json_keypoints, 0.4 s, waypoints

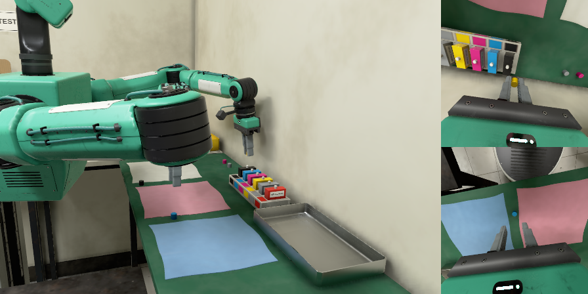R 400 -99 111, 0 0 -100, -23 97 0, 34. L 645 169 109, 13 3 -99, -22 98 0, 15. Base. Camera 409 -997 428, 12 96 -25, 99 -11 2
{"right": {"points": [400.5, -98.6, 230.7, 406.6, -125.0, 110.7, 394.3, -72.3, 110.7]}, "left": {"points": [629.1, 165.6, 228.4, 641.0, 186.1, 109.5, 648.8, 152.0, 109.5]}, "base": [0.0, 0.0, 0.000]}

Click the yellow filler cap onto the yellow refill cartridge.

{"right": {"points": [400.3, -98.8, 230.9, 406.5, -125.2, 110.9, 394.2, -72.5, 110.9]}, "left": {"points": [642.2, 74.9, 227.8, 654.8, 91.1, 108.7, 661.1, 63.5, 109.0]}, "base": [0.0, 0.1, 0.000]}
